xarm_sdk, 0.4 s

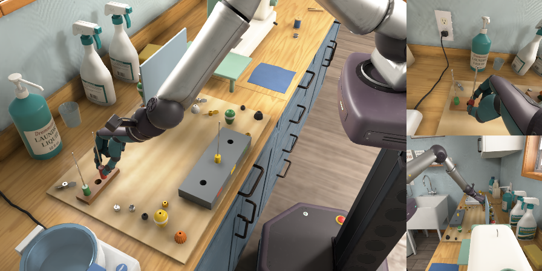R 690 291 962, 26 42 -87, 85 -52 0, 4, tips 15 32 124, 16 58 126, 7 44 68, -10 40 60, -21 40 54. Base. Camera 338 780 1608, 15 -70 -70, -98 -22 0
arm.set_servo_cartesian([689.7, 290.7, 962.0, -180.0, -29.9, 58.4])
arm.set_gripper_position(33)
arm.move_thumb(15.0, 32.2, 124.3)
arm.move_index(15.7, 58.1, 125.8)
arm.move_middle(6.8, 43.7, 67.8)
arm.move_ring(-9.9, 40.3, 59.9)
arm.move_little(-21.3, 40.3, 54.2)
base.move(0.0, 0.0, 0.0)

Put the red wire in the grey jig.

arm.set_servo_cartesian([581.3, 286.1, 970.4, -180.0, -29.8, 47.9])
arm.set_gripper_position(0)
arm.move_thumb(15.9, 40.2, 122.1)
arm.move_index(16.9, 49.3, 123.1)
arm.move_middle(6.8, 44.8, 64.4)
arm.move_ring(-10.0, 41.1, 58.3)
arm.move_little(-21.3, 41.3, 52.2)
base.move(-0.1, 0.1, 0.0)
